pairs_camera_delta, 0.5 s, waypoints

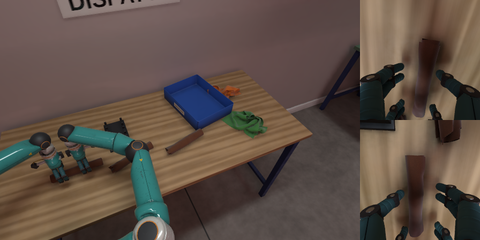R -459 213 1069, 0 68 73, 48 64 -60, 64, tips 0 -41 145, 12 40 146, -12 40 147. L -549 245 1034, -1 69 72, -48 -64 60, 65, tips 0 41 145, 12 -40 147, -12 -40 147. Base. Camera 977, 1 -69 -72

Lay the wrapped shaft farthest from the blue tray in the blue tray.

R: position x=-7 y=-2 z=+17 rotation rx=-0.3 ry=-2.0 rz=-2.0 grip=+1 thumb thumb_x=+0 thumb_y=+0 thumb_z=+0 index index_x=+0 index_y=+0 index_z=+0 middle middle_x=+0 middle_y=+1 middle_z=+0 | L: position x=-5 y=+3 z=+17 rotation rx=-0.3 ry=-1.9 rz=-2.2 grip=-1 thumb thumb_x=+0 thumb_y=+0 thumb_z=+0 index index_x=+0 index_y=+0 index_z=+0 middle middle_x=+0 middle_y=+1 middle_z=+0 | base forward=+0 left=+0 turn_left=+0.0
